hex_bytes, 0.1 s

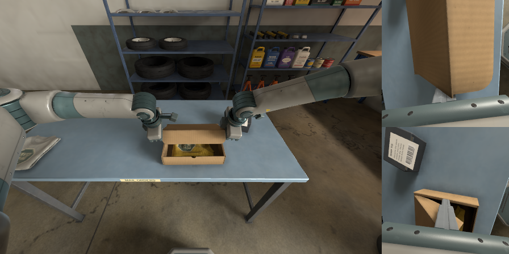R 152 489 462, -8 94 33, -6 33 -94, 0. L -129 489 457, 7 94 34, 9 33 -94, 0. Base. Head 0 42. Camera 584, 0 67 74, 100 0 0

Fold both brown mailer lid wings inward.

80F8088138267FD803FFF7F480B81382B7FE7F2FFF800800800800800
